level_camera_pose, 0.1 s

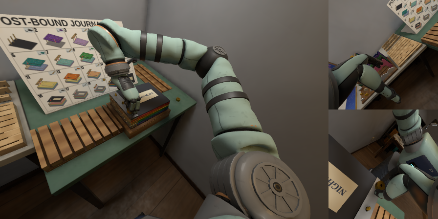R -47 295 277, 0 100 0, 66 0 -76, 10, tips 12 23 104, 13 55 105, 6 37 54. L -385 177 -74, 0 100 0, 68 0 -73, 81, tips 13 10 103, 18 -89 104, 3 -90 105. Base. Head -44 32. Camera 411, 16 69 71, 97 -22 0
R488574319500600500566500424010t500500500i500500500m500500500 L404544232500600500568500427081t500500500i500500500m500500500 B500500500 E500500

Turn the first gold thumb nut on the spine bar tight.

R488574319500600500526501403000t502510498i502489497
